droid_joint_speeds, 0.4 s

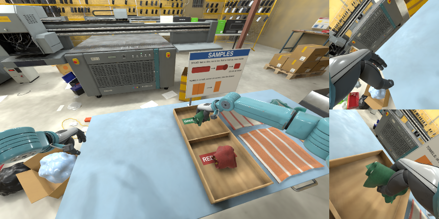R joints 79 43 -88 78 75 -42 8, 607 -220 891, -1 0 -100, 86 52 -1, 10, tips 12 28 125, 21 53 125, 4 54 126. L joints -9 85 -2 135 39 -64 69, 398 372 940, 0 0 -100, -98 -22 0, 45, tips 15 -17 124, 21 -76 125, 4 -77 125. Torso joints 321. Base. Head 0 42. Camera 147 0 1383, 74 0 -67, 0 -100 0

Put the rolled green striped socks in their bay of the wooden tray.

[-0.15, -0.07, 0.00, -0.16, -0.03, 0.15, -0.06, 1.00, 0.000, 0.000, 0.000, 0.000, 0.000, 0.000, 0.000, 0.000, 0.000, 0.00, 0.00, 0.00, 0.00, 0.00, 0.00, 0.00, 0.53, 0.000, 0.000, 0.000, 0.000, 0.000, 0.000, 0.000, 0.000, 0.000, 0.000, 0.000, 0.000, 0.000, 0.00, 0.00]
